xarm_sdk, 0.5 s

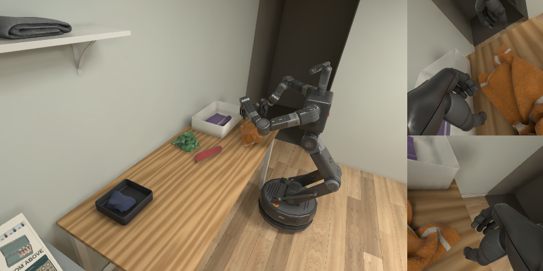R 422 -162 139, 0 0 -100, 66 -75 0, 40, tips 15 19 125, 21 74 125, 4 74 125, -12 75 122, -28 76 109. L 523 79 162, 0 -1 -100, -24 97 -1, 41, tips 15 -19 124, 21 -75 125, 4 -75 125, -12 -76 122, -28 -78 109. Base. Camera -29 1906 1052, 40 -77 -50, -87 -48 5
right.set_servo_cartesian([421.7, -162.4, 138.6, 180.0, -0.3, 41.0])
right.set_gripper_position(353)
right.move_thumb(15.0, 19.4, 124.8)
right.move_index(21.1, 74.2, 125.4)
right.move_middle(4.2, 74.4, 125.4)
right.move_ring(-12.4, 74.6, 121.6)
right.move_little(-27.8, 76.4, 109.3)
left.set_servo_cartesian([523.1, 78.6, 162.3, -179.7, 0.0, -166.2])
left.set_gripper_position(367)
left.move_thumb(14.9, -18.7, 124.2)
left.move_index(21.2, -75.4, 125.1)
left.move_middle(3.8, -74.9, 125.2)
left.move_ring(-12.4, -75.7, 121.7)
left.move_little(-27.7, -77.7, 109.4)
base.move(0.0, 0.0, 0.0)

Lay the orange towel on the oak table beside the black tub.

right.set_servo_cartesian([421.1, -189.7, 118.1, 180.1, -0.1, 31.9])
right.set_gripper_position(351)
right.move_thumb(15.1, 19.1, 124.8)
right.move_index(21.1, 74.3, 125.3)
right.move_middle(4.3, 74.5, 125.3)
right.move_ring(-12.4, 74.7, 121.6)
right.move_little(-27.8, 75.8, 109.3)
left.set_servo_cartesian([523.5, 35.9, 138.7, -179.8, 0.0, -168.0])
left.set_gripper_position(315)
left.move_thumb(14.9, -21.1, 124.3)
left.move_index(21.3, -73.8, 125.1)
left.move_middle(3.8, -73.8, 125.2)
left.move_ring(-12.5, -75.5, 121.7)
left.move_little(-27.7, -76.7, 109.4)
base.move(0.1, 0.0, 0.0)
